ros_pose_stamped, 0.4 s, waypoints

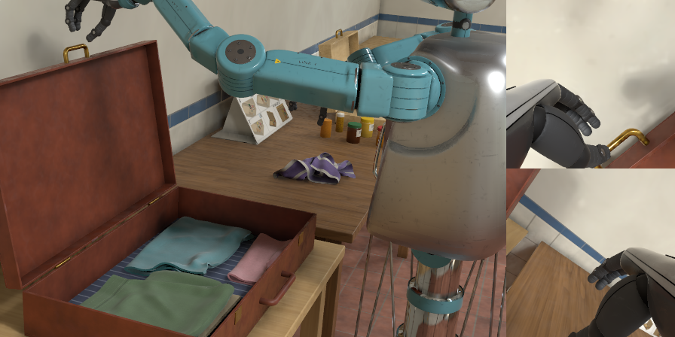R 521 -234 304, 25 0 -97, 97 0 25, 80, tips 15 -1 124, 21 94 126, 4 94 125. L 737 381 561, 46 12 -88, -85 -22 -47, 25, tips 15 -27 124, 21 -67 126, 4 -67 125. Base. Camera -508 1485 830, 54 -77 -33, -81 -59 6
right_pose: {position: {x: 0.5212, y: -0.2339, z: 0.3042}, orientation: {x: 0.700, y: 0.703, z: 0.090, w: 0.090}}
right_gripper: {position: 0.0801}
right_thumb: {thumb_x: 0.0152, thumb_y: -0.0008, thumb_z: 0.1243}
right_index: {index_x: 0.0210, index_y: 0.0945, index_z: 0.1258}
right_middle: {middle_x: 0.0039, middle_y: 0.0941, middle_z: 0.1253}
left_pose: {position: {x: 0.7368, y: 0.3809, z: 0.5607}, orientation: {x: -0.768, y: 0.592, z: -0.149, w: 0.194}}
left_gripper: {position: 0.0247}
left_thumb: {thumb_x: 0.0147, thumb_y: -0.0270, thumb_z: 0.1245}
left_index: {index_x: 0.0210, index_y: -0.0668, index_z: 0.1256}
left_middle: {middle_x: 0.0040, middle_y: -0.0665, middle_z: 0.1255}
base: {forward: 0.0000, left: 0.0000, turn_left: 0.000}

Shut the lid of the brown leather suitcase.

right_pose: {position: {x: 0.5213, y: -0.2340, z: 0.3041}, orientation: {x: 0.700, y: 0.703, z: 0.090, w: 0.089}}
right_thumb: {thumb_x: 0.0150, thumb_y: -0.0006, thumb_z: 0.1243}
right_index: {index_x: 0.0209, index_y: 0.0945, index_z: 0.1258}
right_middle: {middle_x: 0.0046, middle_y: 0.0940, middle_z: 0.1251}
left_pose: {position: {x: 0.7568, y: 0.3866, z: 0.5229}, orientation: {x: -0.767, y: 0.592, z: -0.150, w: 0.196}}
left_gripper: {position: 0.0251}
left_thumb: {thumb_x: 0.0148, thumb_y: -0.0266, thumb_z: 0.1245}
left_index: {index_x: 0.0209, index_y: -0.0667, index_z: 0.1258}
left_middle: {middle_x: 0.0040, middle_y: -0.0667, middle_z: 0.1256}
